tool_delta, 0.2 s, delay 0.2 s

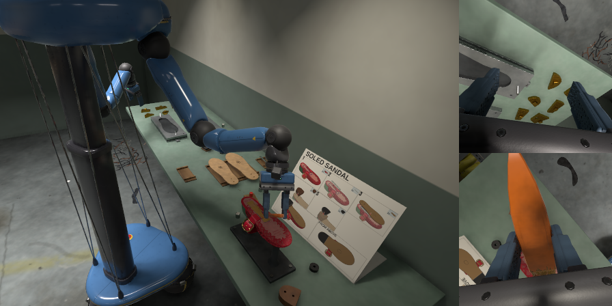R 155 562 615, 0 89 -45, -100 1 1, 42. L -571 634 1697, 5 95 29, -78 -14 61, 94. Base. Camera 1641, 2 51 86, 100 -4 0

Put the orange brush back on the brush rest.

R481501493501498507490 L500500500 B500500500
